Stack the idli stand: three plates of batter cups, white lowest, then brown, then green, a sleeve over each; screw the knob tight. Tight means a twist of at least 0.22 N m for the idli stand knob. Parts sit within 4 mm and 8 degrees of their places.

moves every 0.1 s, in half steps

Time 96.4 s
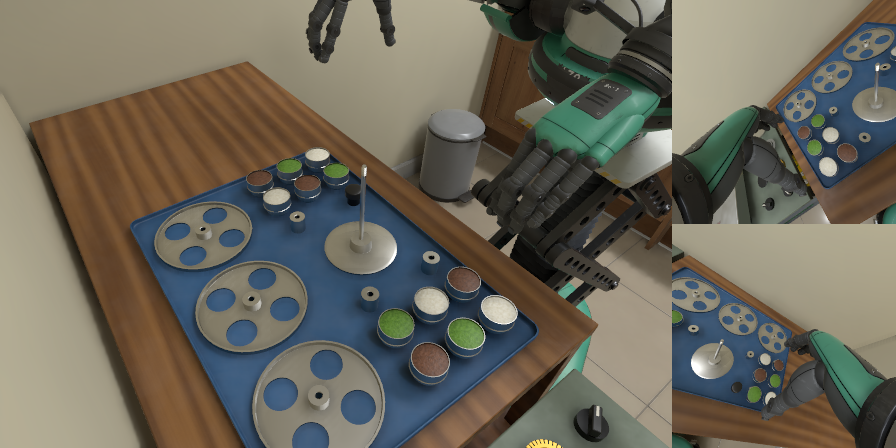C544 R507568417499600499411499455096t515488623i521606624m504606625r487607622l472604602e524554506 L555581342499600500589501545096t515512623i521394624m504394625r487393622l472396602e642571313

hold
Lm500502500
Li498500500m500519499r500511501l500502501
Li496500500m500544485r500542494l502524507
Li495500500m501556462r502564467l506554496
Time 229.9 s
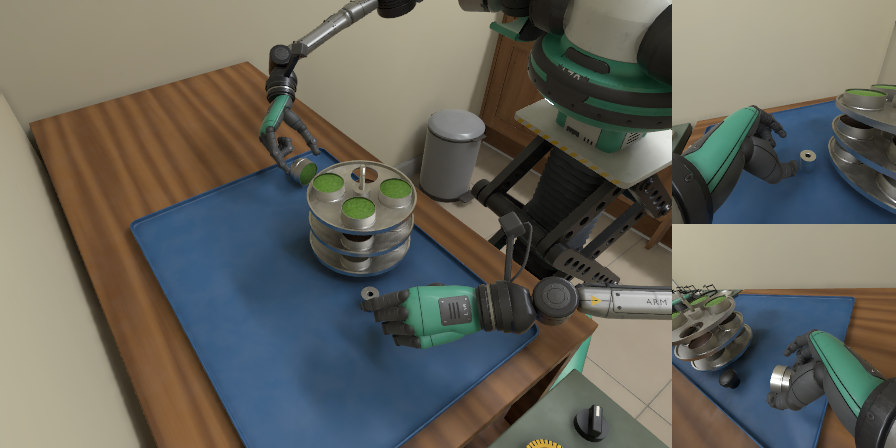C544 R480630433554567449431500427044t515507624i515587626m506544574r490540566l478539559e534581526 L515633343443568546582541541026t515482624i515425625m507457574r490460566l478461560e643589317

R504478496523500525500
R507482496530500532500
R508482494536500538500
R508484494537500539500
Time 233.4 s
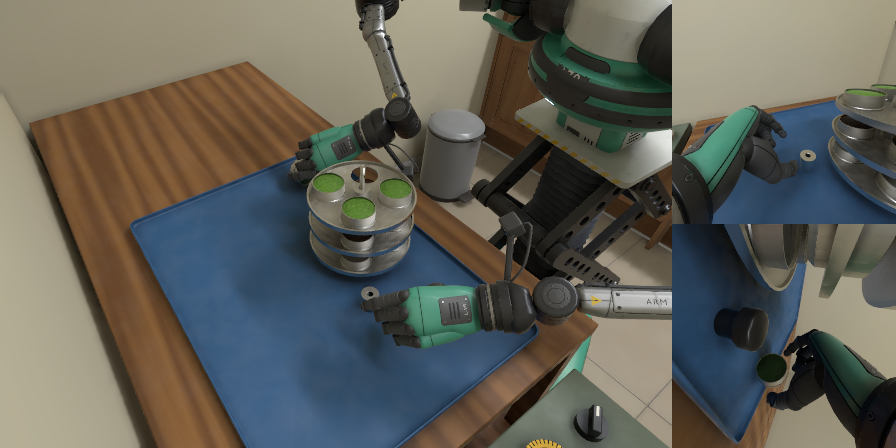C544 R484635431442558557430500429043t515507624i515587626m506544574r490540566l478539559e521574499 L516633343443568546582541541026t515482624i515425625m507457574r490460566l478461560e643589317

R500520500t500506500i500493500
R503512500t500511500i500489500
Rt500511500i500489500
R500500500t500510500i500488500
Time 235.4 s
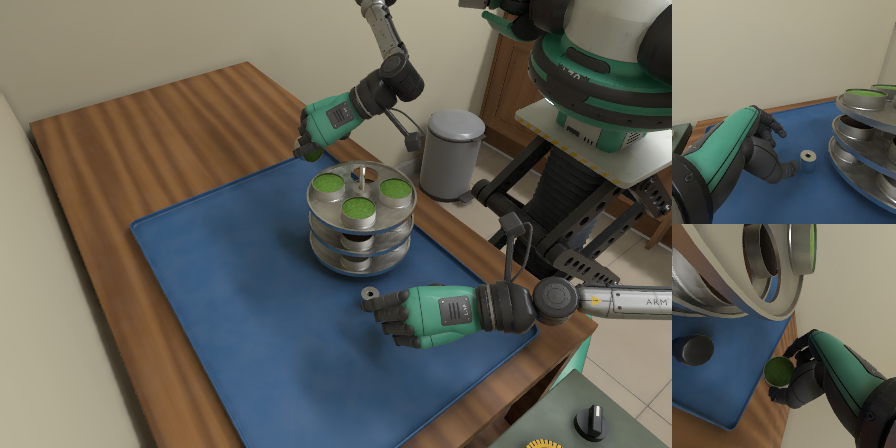C544 R487619426461576552420500439030t515515624i515576626m506545563r490541556l479541551e521568500 L516633343443568546582541541026t515482624i515425625m507457574r490460566l478461560e643589317

R515442479463528472500
R514446483460530475500
R512450484459530477500
R512452484457528478500e505492518
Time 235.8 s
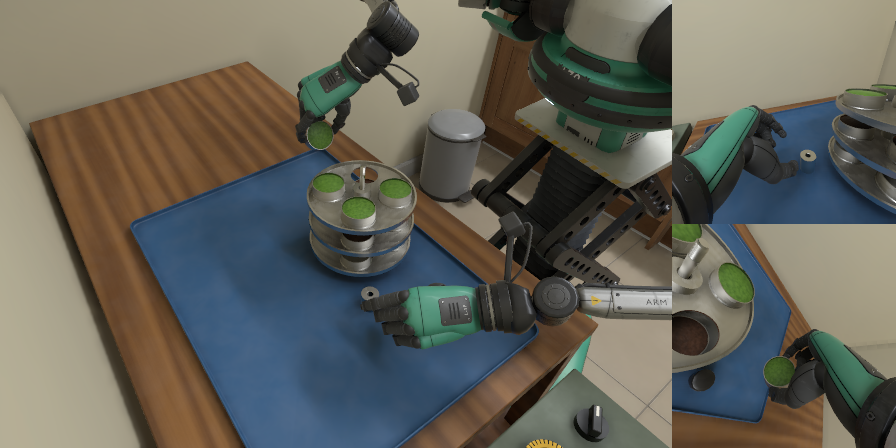C544 R491608421486594531409500458031t515515624i515576626m506545563r490543556l478542551e521567502 L516633343443568546582540541026t515482624i515425625m507457574r490460566l478461560e643589317

R514454483457528481500e505492518
R517458483457528484500e505498518
R522466480456528485500e505504518
R526474475455528490500
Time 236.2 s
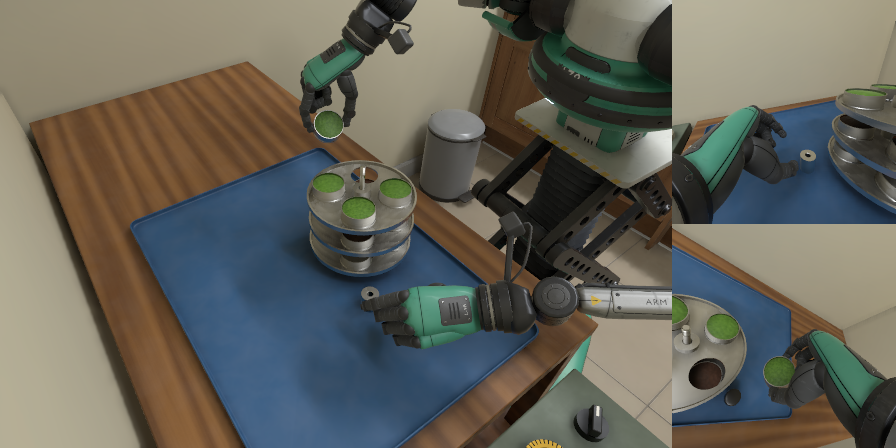C544 R496600416500600499402500478031t515515624i515576626m506545563r490543556l478542551e522566506 L516633343443568546582540541026t515482624i515425625m507457574r490460566l478461560e643589317

R531482471453528491500
R535492467453528494500
R536502465455528495500
R539510463455528498500
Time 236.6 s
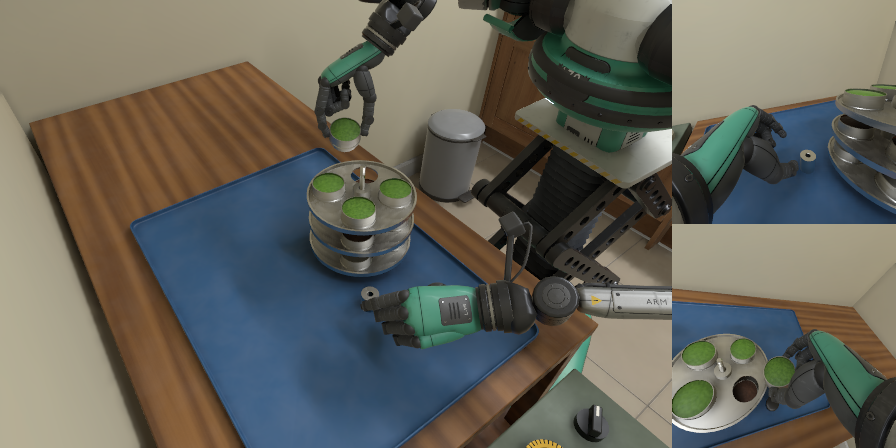C544 R503599407500594465400500499031t515515624i515577626m506545563r490543556l478542551e523570509 L516633343443568546582541541026t515482624i515425625m507457574r490460566l478461560e643589317

R539514463456526499500
R533516468466520501500
R525518474475514500500e498518490
R517514483483510500500
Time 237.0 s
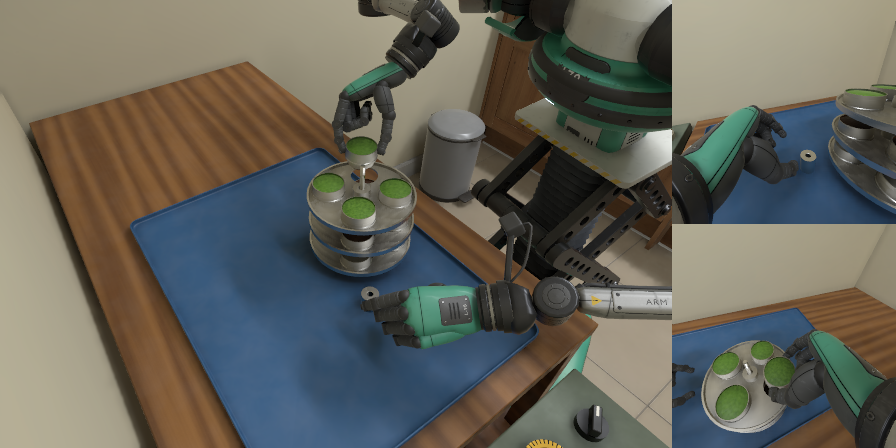C544 R509602400494583444401501512031t515515624i515577626m506545563r490543556l478542551e523576507 L516633343443568546582541541026t515482624i515425625m507457574r490460566l478461560e643589317

R510508490490506502500
R507504496
R506504497499502501500
hold
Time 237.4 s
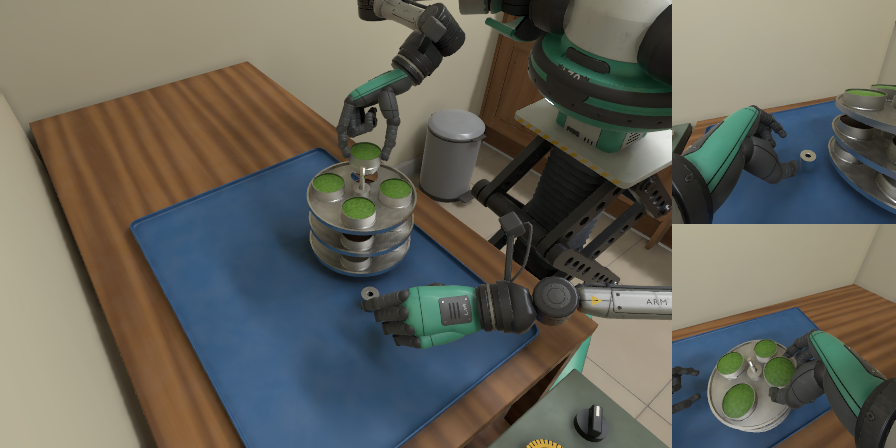C544 R511603399491581442401500515031t515515624i515577626m506545563r490543556l478542551e523577506 L516633343443568546582541541026t515482624i515425625m507457574r490460566l478461560e643589317

hold
hold
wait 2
R499512501
R499526501
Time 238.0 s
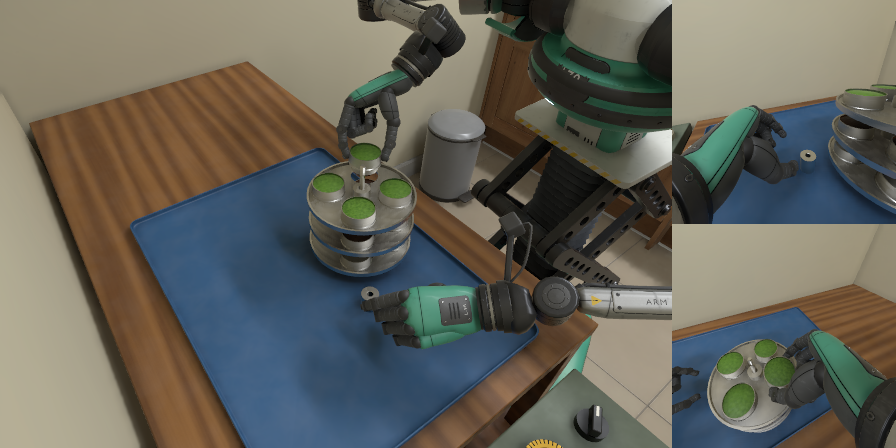C544 R510604399491581442401500515031t515515624i515577626m506545563r490543556l478542551e523578506 L516633343443568546582541541026t515482624i515425625m507457574r490460566l478461560e643589317

R499532501
R499528501
R500518500
R501510501t501514498i501486498
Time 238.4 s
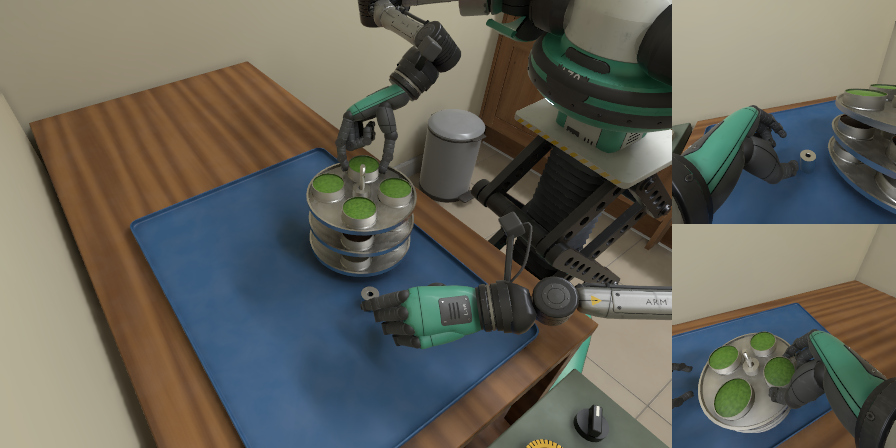C544 R510610399491581442401500515031t515515624i515576626m506545563r490543556l478542551e524580506 L516633343443568546582540541026t515482624i515425625m507457574r490460566l478461560e643589317

Rt500505500i500495500
Rt500499500i500501500
R500500500t500498500
Rt500498500i501502500
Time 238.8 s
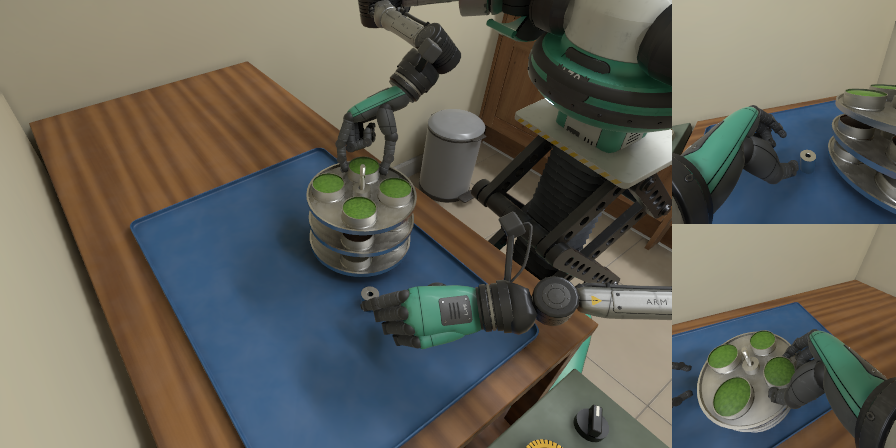C544 R510611399491581442401500515033t515513625i515578626m506545563r490543556l478542551e524581507 L516633343443568546582541541026t515482624i515425625m507457574r490460566l478461560e643589317

Rt500498500
Rt500495500i500506500m500499502r500499501l500499501
Rt500495500i500506500m500499505r500499502
Rt500497500m500500506r500498506l500499504
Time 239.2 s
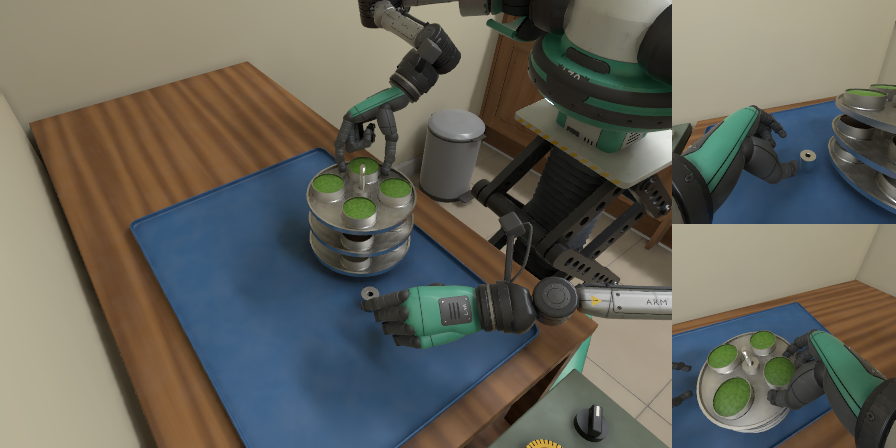C544 R510611399491581442401500515040t515509625i515583626m506545565r490542557l478541551e524581506 L516633343443568546582541541026t515482624i515425625m507457574r490460566l478461560e643589317

Rm500500506r500499504l501499504
R500498503m500500506r500497504l501499506 L499498501
R500488517m500499505r500499505 L497492509500498492500
R499482533501498499500l500499504 L493488516501498482500
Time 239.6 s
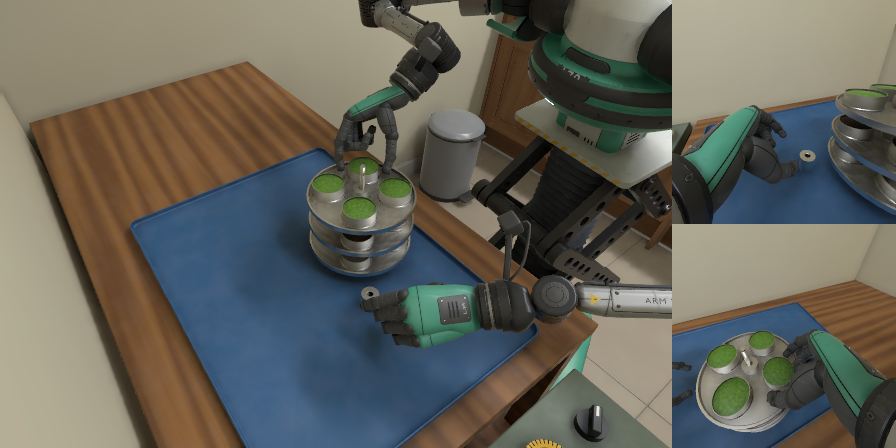C544 R510610400491581442401500515041t515508625i515585626m506544572r490539562l479539557e524580508 L515632344445569546583539541026t515482624i515425625m507457574r490460566l478461560e642587316

R495490545510488498500m500499502l500500502 L490486521501498473500
R492504551521478498500r500500502e518476551 L490492521501496467500
R489522543531470499500r500500501e513476538 L490500521499496463500
R491536530535464501500t500502500i500499500 L490506521498498462500e436422505
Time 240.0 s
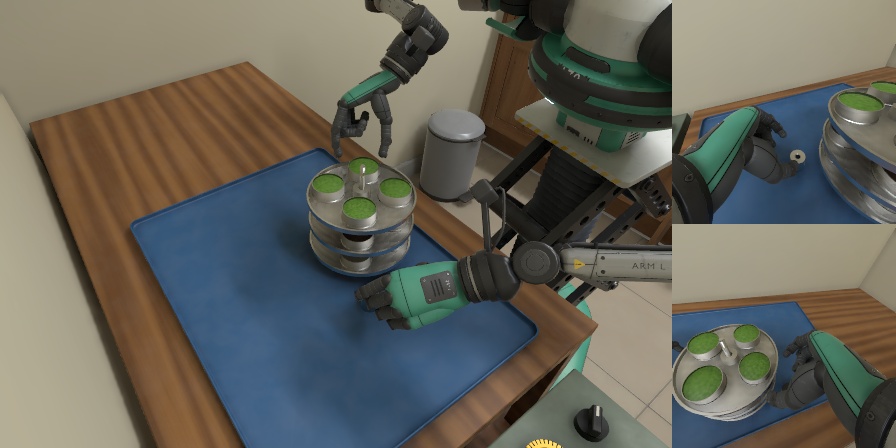C544 R509611410499589454400500500041t515508625i515585626m506543574r490540566l478539559e527576518 L514631348460579546588519544026t515482624i515425625m507457574r490460566l478461560e631572314

R492544517538462504500t500504500i500497500 L492508517498498468500
R492546511540462505500 L492506514500500475500
R494548509537462508500t500504500i500496500 L495504511501500482500
R497546506534464511500t500503500i500496500 L496502507500500489500
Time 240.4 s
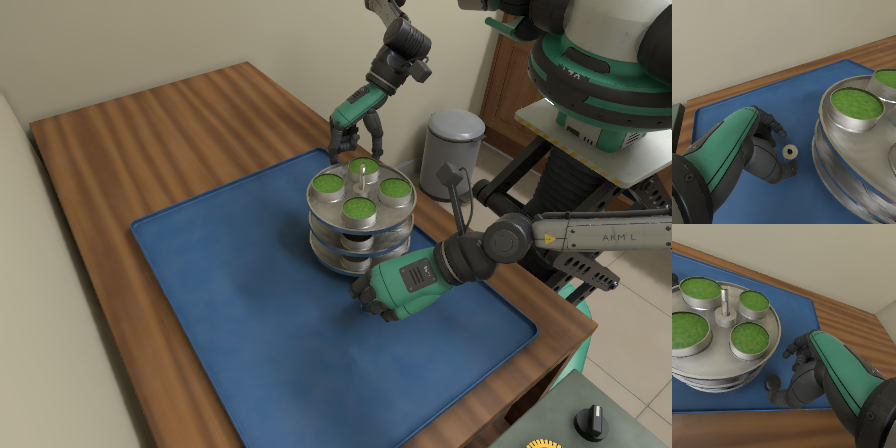C544 R508621414506598481404500472036t515512625i515582626m506543574r490540566l478539559e527575516 L512633351476586545589502545026t515482624i515425625m507457574r490460566l478461560e622562316

R499542504528472511500 L499502507
R499534504520480508500t500508499i500492499m500500498r500501498l501500499 L499502504500500497500
R497524503511488505500t500500499i500498500m500501500r500501500l501500500
R499514501507492504500t500499500i500501500 L500498500
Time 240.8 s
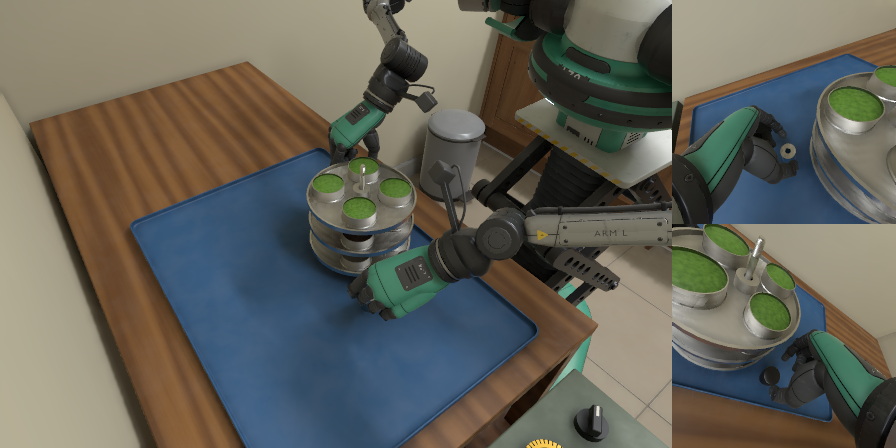C544 R507629416502600497409500458028t515517624i515576625m506543573r490540565l479539559e526577513 L512634352478587545590500545026t515482624i515425625m507457574r490460566l478461560e620561317

R501508501t500497500m500500501r500500501l500500501
R501504501501498501500
hold
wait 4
Rt500499501i500501500m500500501
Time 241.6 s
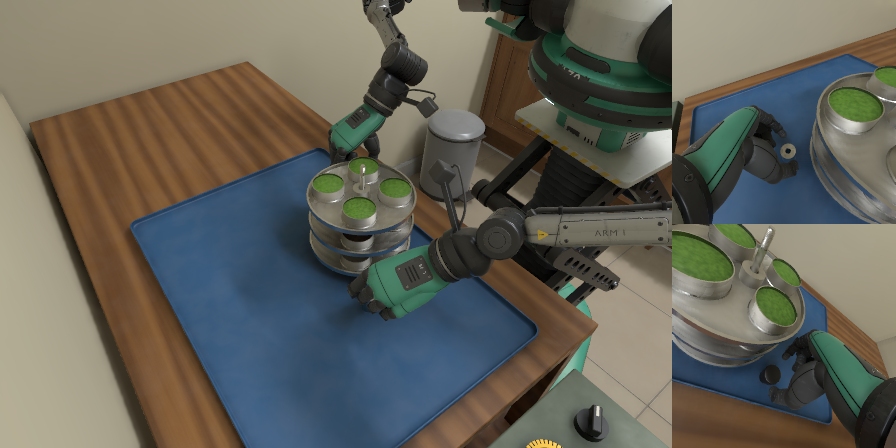C544 R507630416500600500411500455031t515515624i515579626m506543574r490540566l479539560e526577513 L512633352478587545590500545026t515482624i515425625m507457574r490460566l478461560e620561317

Rt500494501i501508501m499501511
Rt500487501i504514501m499511532
Rt501482500i507522499m499539547
Rt500480499i506519498m500559539
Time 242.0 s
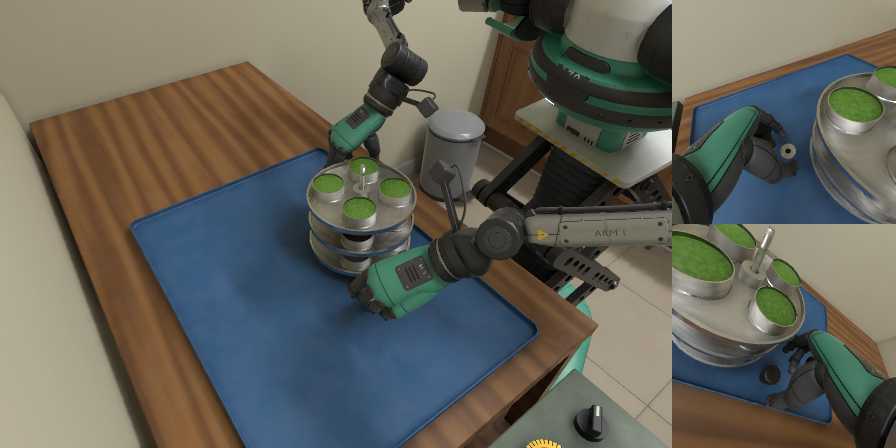C544 R507630416500600500411500455065t515500625i520597626m505563616r490540566l479539560e526577513 L512633352478587545590500545026t515482624i515425625m507457574r490460566l478461560e620561317

R500500500i504510499m501553520
Rt500491498i502505499m501525503
Rm501510499
hold
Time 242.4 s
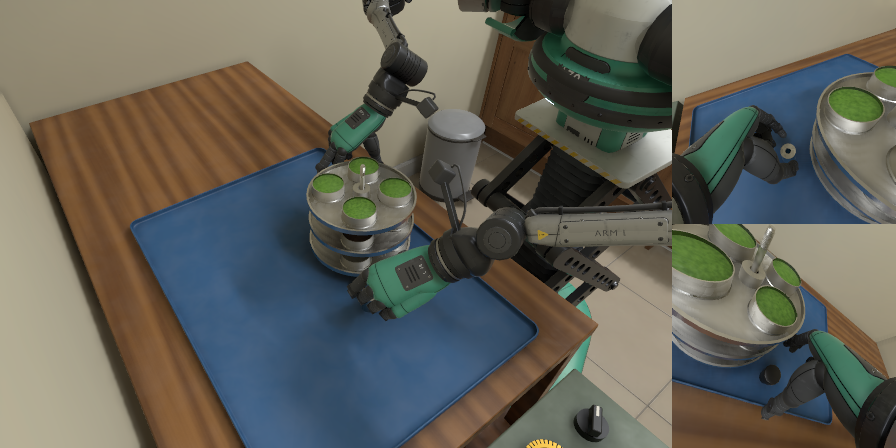C544 R507631416500600500411500455096t515488623i523605624m506604625r490540566l479539560e526577513 L512633352478587545590500545026t515482624i515425625m507457574r490460566l478461560e620561317

Rt500501501i501498501m500498500 L500502500
Rt500507501i500493501m500490500 L499512499
Rt500511501i500488501m500488500 L497524500t500498500i500501500
Rt500514501i500488500m500488500 L497528500t500495500i500504500
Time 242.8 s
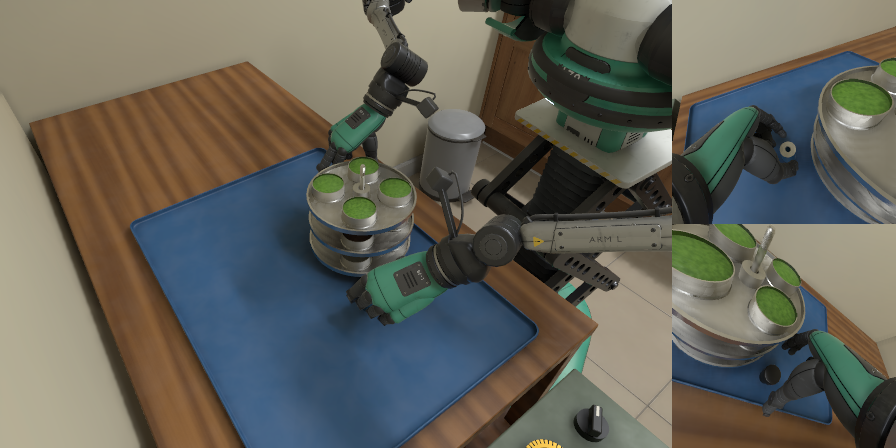C544 R507631416500600500411500455085t515495624i523596626m506595625r490540566l479539560e526577513 L512637352478587545590500544025t515481624i515426625m507457574r490460566l478461560e619563317

Ri500489500m500488500 L500526500t500493500i500506500
Ri500489500m500488500 L501516499t500489500i500511500
Rt500503498i500489500m500489500 Lt500490500i500511500
Rt500508499i500496500m500495500 L500500500t500490500i500511500
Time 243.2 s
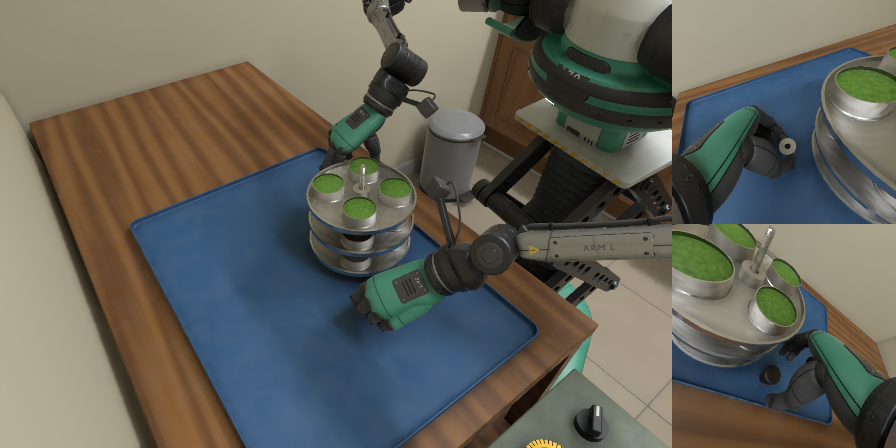C544 R507631416500600500411500455064t515504625i523584626m506582625r490540566l479539560e526577513 L512640352478587545590500544012t515473624i515434626m507457574r490460566l478461560e618565317

Rt500511500i500496500m500497500 Lt500498499i500503499r500500499l500500499
Rt500503500m500497500 Lt501491497i502508497m500500497r500500497l501500497
Rt500501500i500499500m500499500 L500500500t501485494i503514494
L500482500t501485495m500500497r500500497e503482500
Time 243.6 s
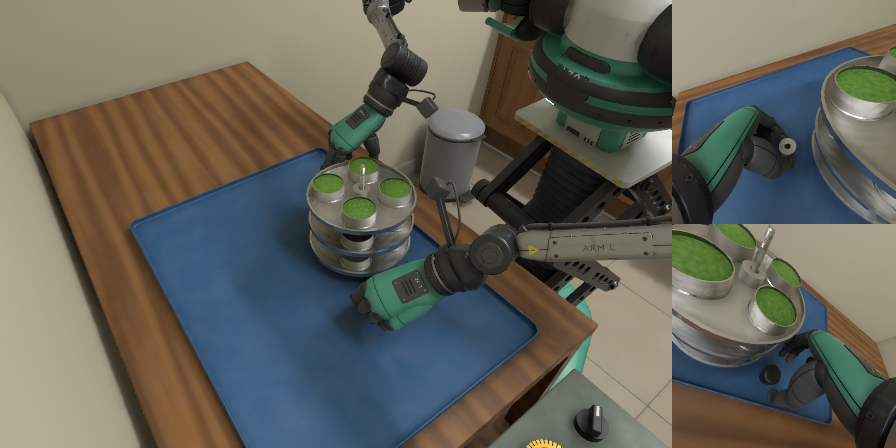C544 R507631416500600500411500455053t515511624i523580626m506578625r490540566l479539560e526577513 L512640352478587545590500545010t516472624i516435625m507457571r490460564l479461557e618565317

Rt500508499i500497499m500497499r500500499l500500499 L501460501t501483495i502516495m500500497r500500497l501500497
Rt500502500i500498500m500501500r500499500l500499500 L503430506m500500497
Rt500503500m500499500 L504408507m500500497r500500497
Rm500502500r500500501l500500501 L503394508m500500497r500500497l500500498e518452501
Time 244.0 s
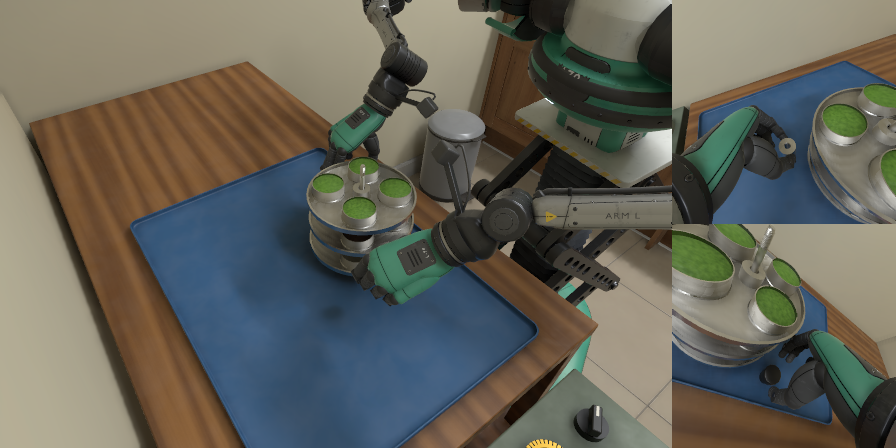C544 R507631416500600500411500455049t515514624i523579626m506578625r490540566l479539560e526577513 L512624352478587545589500545010t516471624i516435625m507456568r490460561l479461555e621558317

L502390513e517452503
L499392527m500500497r500499497l500500498e511460505
L498396540e499462510
L495406557m500500497l500499498e489458514
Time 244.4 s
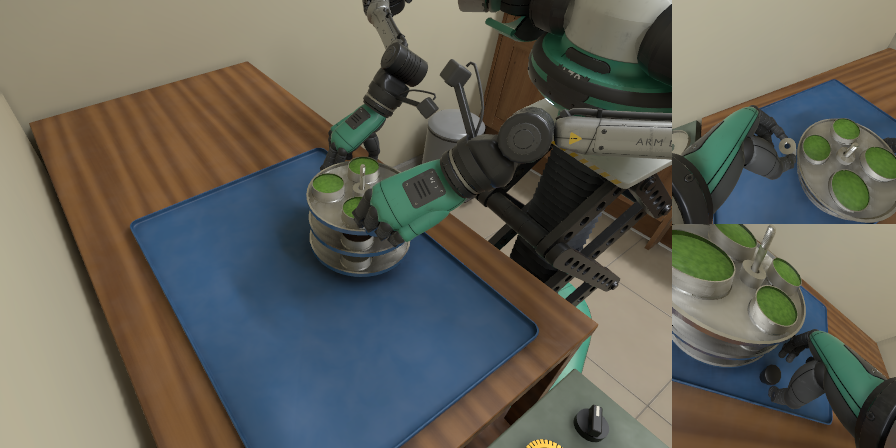C544 R507631416500600500411500455049t515515624i523579626m506579625r490540566l478539560e526577513 L512603357478587545589500545010t516471624i515435625m507456565r490460558l479461553e624549318

L493414568
L490436579m500499498r499499499
L489462584
L490488574r500499499l500499499e462474525
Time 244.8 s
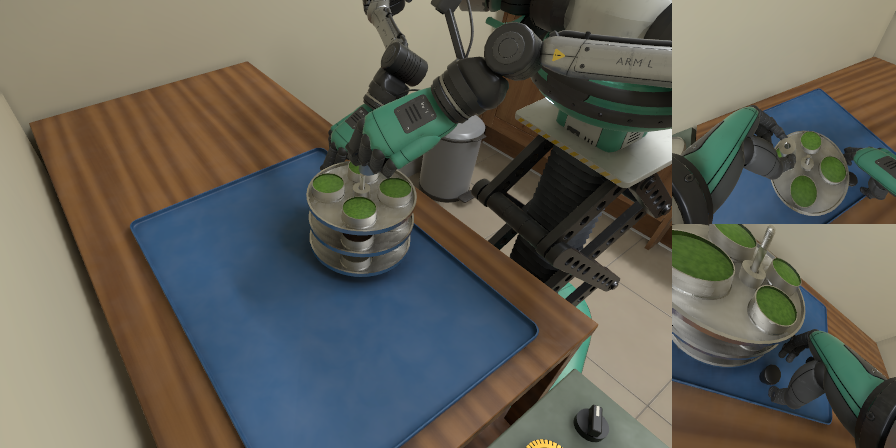C544 R507631416500600500411500455049t515515624i523579626m506579625r490540566l478539560e526577513 L510589374478587545589500545010t516471624i515435625m507456563r490459557l478460552e617541322

L493506557
L496514535
L498510520r499498499l500499500
L500506508
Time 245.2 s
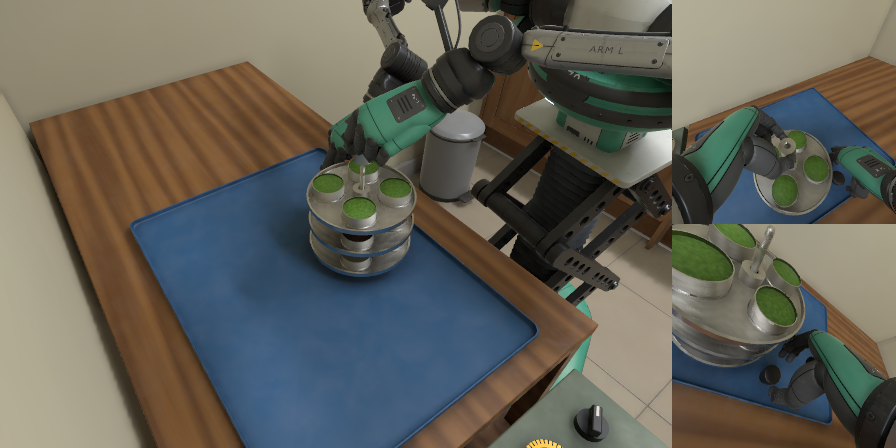C544 R507631416500600500411500455049t515515624i523579626m506579625r490540566l478539560e526577513 L509591383478587545589500545011t516471624i515435625m507455563r490458556l478458551e612539325

L500502506
hold
hold
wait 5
L500502500
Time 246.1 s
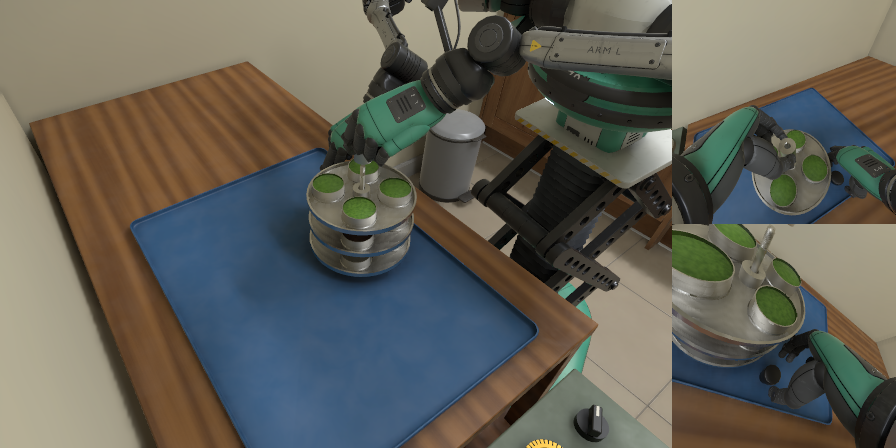C544 R507631416500600500411500455049t515515624i523579626m506579625r490540566l478539560e526577513 L509592383478587545590500545011t516471624i515435625m507455563r489457556l478458551e612539326

L500506500
L500508500
L503508500
L503508500
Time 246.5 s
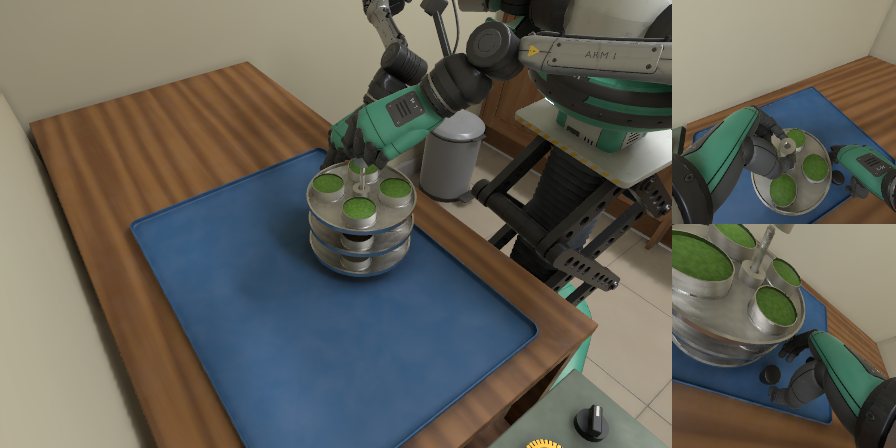C544 R507631416500600500411500455049t515515624i523579626m506579625r490540566l478539560e526577513 L509593383478587545590500545011t516471624i515435625m507455563r489457556l478458551e612540325

L500508500
L500508500
L500506500
L500508500
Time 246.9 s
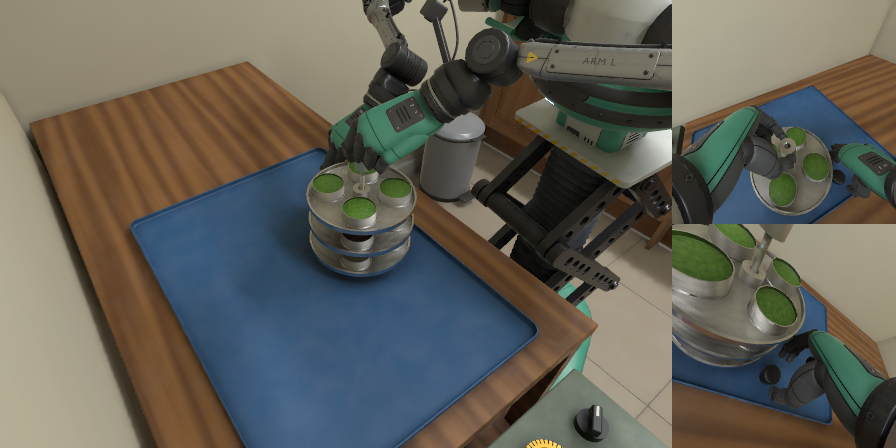C544 R507631416500600500411500455049t515515624i523579626m506579625r490540566l478539560e526577513 L509595383478587545590500545011t516471624i515435625m507455563r489457556l478458551e612541325

L500508500
L501506501
hold
hold
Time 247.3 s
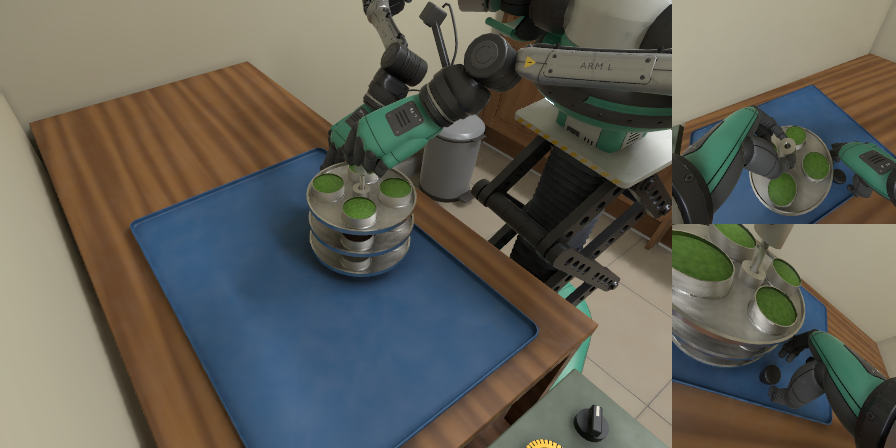C544 R507631416500600500411500455049t515515624i523579626m506579625r490540566l478539560e526577513 L509596383478587545590500545011t516471624i515435625m507455563r489457556l478458551e611541325

L501500499
hold
L500508500
L500524500
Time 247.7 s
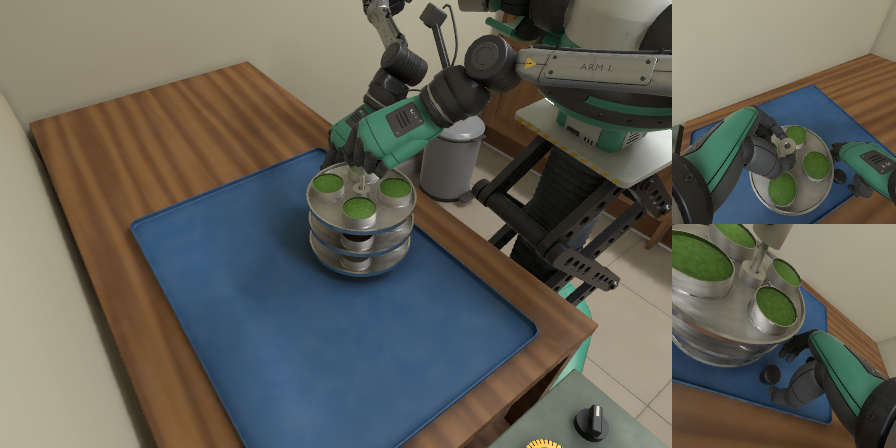C544 R507631416500600500411500455049t515515624i523579626m506579625r490540566l478539560e526577513 L509597383478587545590500545011t516471624i515435625m507455563r489457556l478458551e611541325

R501506499 L500536500
R504520499 L500536500e492512500
R506528500t500504500i500496500m500496500e500506497 L500528500e493506502
R503530500i500498500m500498500r500500499l500500499e500506497 L501516501
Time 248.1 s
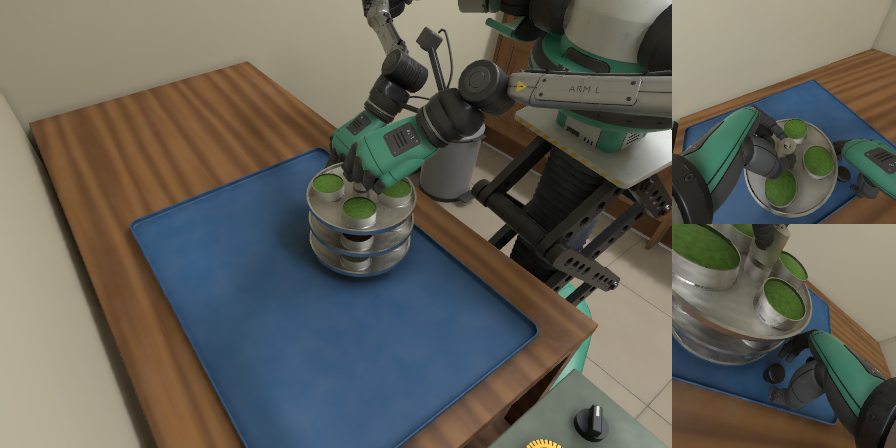C544 R507634416500600500411500455048t515515624i523578626m506578625r490540566l478539560e526578513 L509605383478587545590500544011t516471624i515435625m507455563r489457556l478458551e610544325

R500522500t500501500m500499500 L501506501t500491498i501509498
R501514501t500505500i500494500m500495500 Lt500499500i500501500
Rt499510500i500489500m500490500 Lt500501500i500499500
Rt500511500i500487500m500489500 Lt500501500i500499500
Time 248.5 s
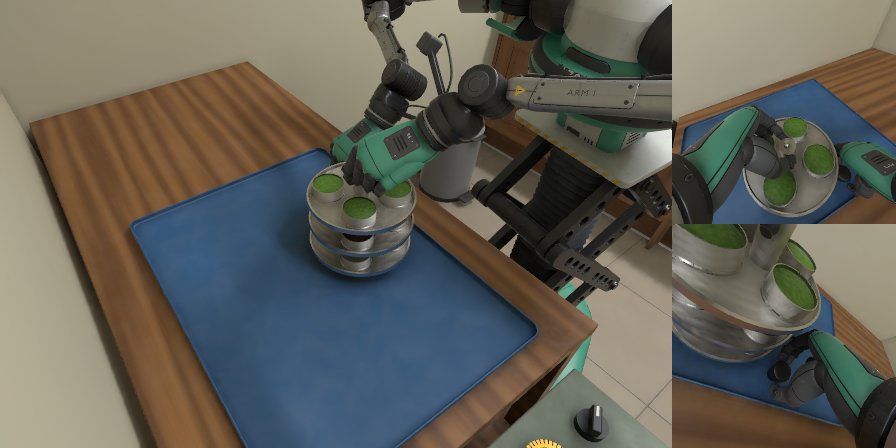C544 R507638416500600500411500455036t515521624i523571626m506572625r490540566l478539559e526579512 L509605383478587545590500544013t515473624i515434625m507455563r489457556l478458551e609544325

Rt500511500i500494500m500489500r500500501 Lt500502500i500498500
Rt501502499i500498499m500500499 Lt500502500i500498500
Rt501510497i499496498m500499498r500500498l501500499 Lt500506500i500494500m500501504r500501502l500501501
Rt502516495i499492497m500496497r500500497l501500497 Lm500501506r500502506l501502505
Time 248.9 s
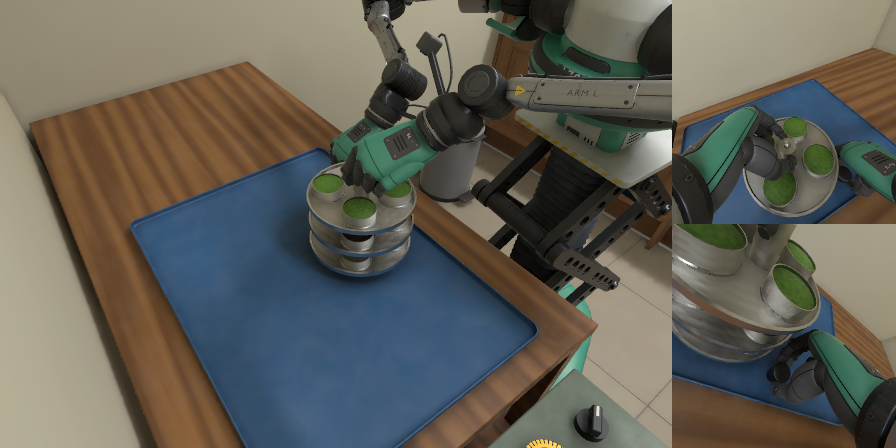C544 R507637416500600500411500455030t515523625i524568626m506568625r490540566l478539559e526579512 L509605383478587545590500544015t515474624i515432625m507455563r489457556l478458551e609544325

Rt501517496i499491498m500494498 Lr500501504l501501504
Rt501516496i499489498m500492498r500500497 Lm499500506r501503505l501502506
R501490501r500500497l501500498 L504492496m499500506r501502504
R500474506l501501498 L512480487l500501504
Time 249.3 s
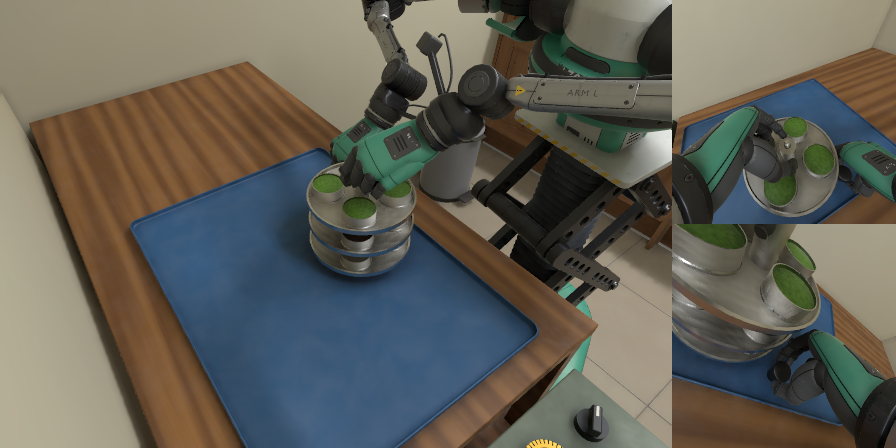C544 R507637416500600500411500455028t515525624i524568626m506569625r490540562l479539556e526579513 L509605383478587545590500544022t515479624i515427625m506457570r490460561l478460556e610544325

R499452510500496500500t502516496i498490497r500500497l500501498 L525468474497500500500r500500502
R499430516500486500500r500500497l500500498 L542460457494500497500r500500502
R500412514500474500500 L556466442493500496500m500500501l501500501e572492477
R504400504500462500500r499501497l500500498 L565480432491500494500r500499501e582502476
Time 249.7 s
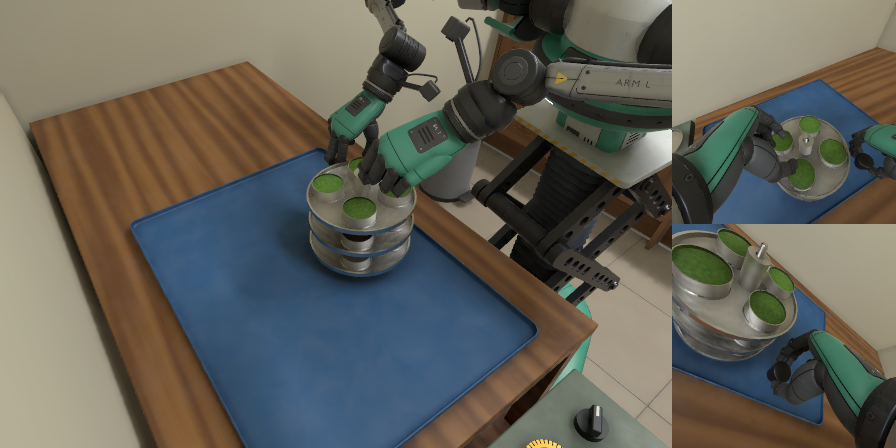C544 R507623419500600500416500446028t515525624i524568626m506568625r491540559l479540553e527574518 L517598374479588542589500545022t515479624i515427625m506457574r491461565l478461559e621542320

R504398490499454499500 L569498428487502493500t500506500i500495500r500499501e583512477
R504404473500450497500 L571516427486502492500i500494500e580524480
R502410458501448499500r500501499l500501499 L567532431486500492500e573530485
R502414446500448500500 L558552437486500492500e562536488
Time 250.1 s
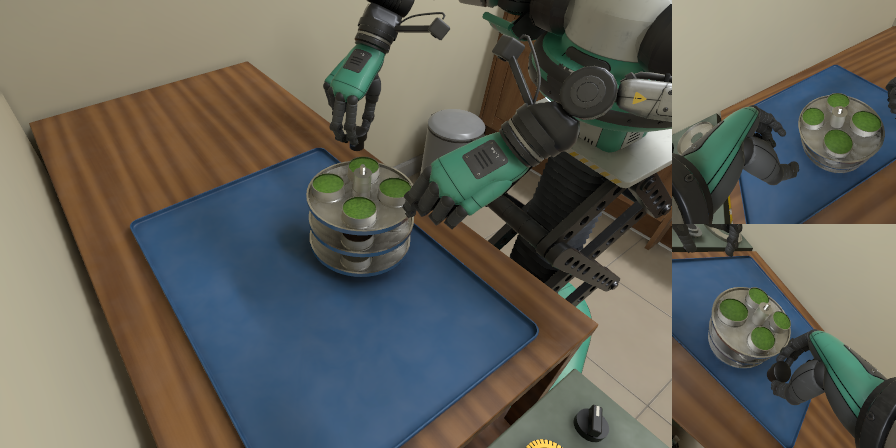C544 R508602414500600500440501420028t515525624i524568626m506568625r490541557l479540552e527566518 L532601358483593533589500545030t515485624i515421625m506457574r491460566l479461560e639547316

R502420441499448499500 L551562444487500493500e549540492
R502428432499450499500r500502499l500501499 L547564451489500492500e548550491
R503446425500452500500 L540556458491500494500e540542496
R503474419499458501500 L531544468493500496500e532528498
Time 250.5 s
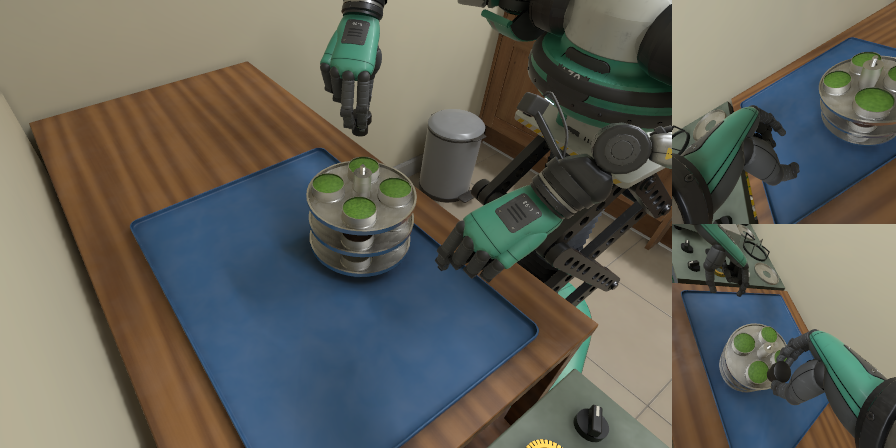C544 R509588401501600500470501405028t515525624i524568626m506568625r490542556l478541551e522562503 L541613348487596526589500545031t515485624i515421625m506457574r491460566l479461560e649557314

R503496425497468500500 L519528480e520518500
R500512445499478499500 L511518488e511514500
R499514466499486501500 L507508493499500499500e507510498
R501512482 Le501506499
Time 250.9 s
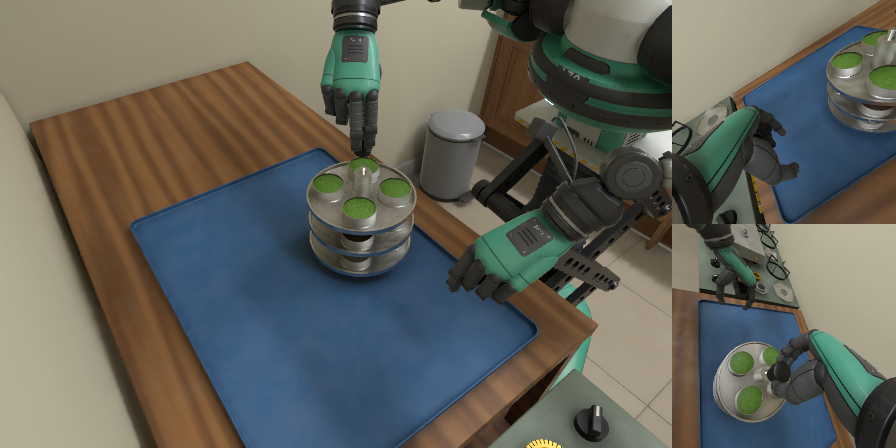C544 R509588386501600500493500400028t515525624i524568626m506568625r490543556l478542551e520563490 L546619344489597523589500545031t515485624i515421625m506457574r491460566l479461560e653560314

R501504490499498501500 L503500500
R500502494500498500500
hold
hold
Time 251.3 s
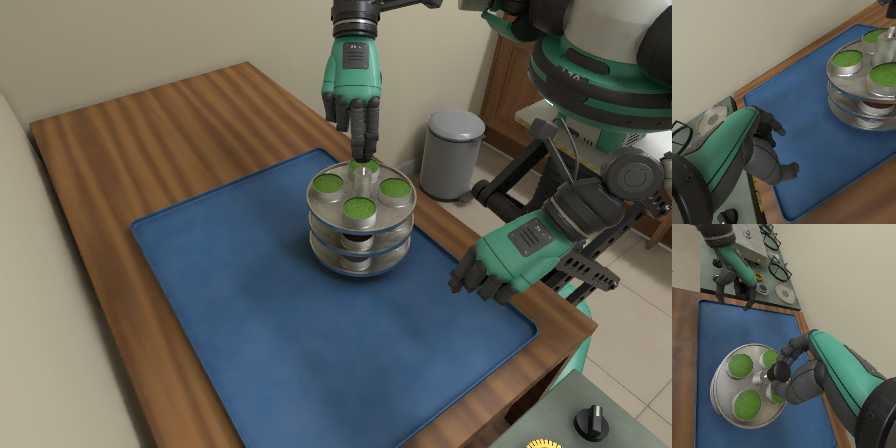C544 R509589385500600500494500400028t515525624i524568626m506568625r490543556l478542551e519564489 L546619344489597523589500545031t515485624i515421625m506457574r491460566l479461560e653560314

hold
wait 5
R503502500
R503504500
R503508500
